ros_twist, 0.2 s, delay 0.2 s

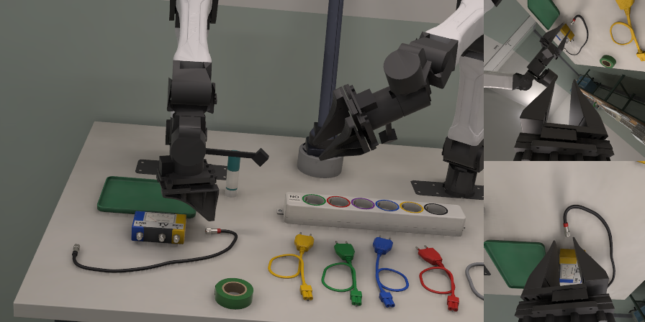R 318 -236 45, -2 2 -100, 97 25 -1, 30. L 354 -50 205, 5 -87 -50, 81 33 -49, 30. Camera 1625 -232 762, -91 3 -42, 0 100 8

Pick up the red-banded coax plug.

right_twist: {linear: {x: 0.005, y: 0.000, z: -0.001}, angular: {x: 0.00, y: -0.01, z: -0.01}}
right_gripper: {position: 0.030}
left_twist: {linear: {x: -0.010, y: -0.114, z: 0.074}, angular: {x: -0.42, y: -0.27, z: -0.28}}
left_gripper: {position: 0.030}
